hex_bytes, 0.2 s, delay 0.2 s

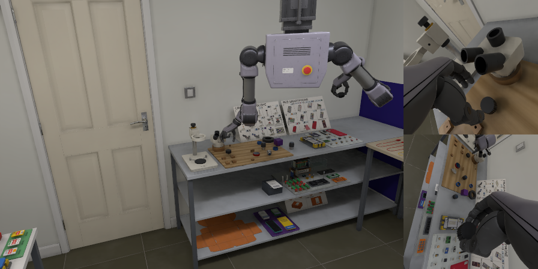R 890 427 1911, 31 91 29, -93 23 28, 33, tips 15 21 124, 22 69 125, 5 69 125, -12 43 55, -28 40 51. L 155 742 1982, -1 100 -1, 100 1 -4, 58, tips 15 -11 124, 24 -84 125, 5 -84 125, -11 -40 67, -27 -37 59. Base. Camera 1639, -2 33 94, 100 5 0

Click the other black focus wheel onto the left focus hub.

800800800800800800CFD80C7FE80180080D80D8008008008008008008008008007FC7F7819800800800656800800800800800800800800800800800800800800800800800800
